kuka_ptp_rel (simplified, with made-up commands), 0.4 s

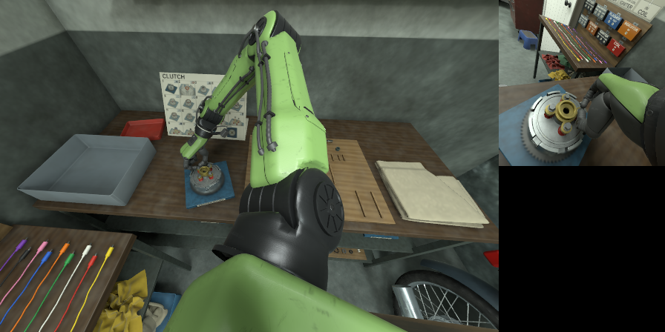R joints -47 117 97 35 74, 425 -348 94, -5 11 -99, 51 85 7, 0, tips 18 35 106, 18 56 109, 6 45 63, -10 43 56. Torso joints 715. Base. Head -66 52. Camera 80 -68 613, 25 -56 -79, -91 -41 0

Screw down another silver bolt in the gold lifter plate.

PTP_REL {A1 0.16, A2 -0.05, A3 0.14, A4 -0.05, A5 0.04}
GRIP(5.0)
SET_thumb({thumb_x -0.1, thumb_y -3.9, thumb_z 0.4})
SET_index({index_x -0.1, index_y 4.9, index_z -0.4})
SET_middle({middle_x 0.0, middle_y -0.6, middle_z 1.5})
SET_ring({ring_x 0.0, ring_y -0.5, ring_z 1.0})
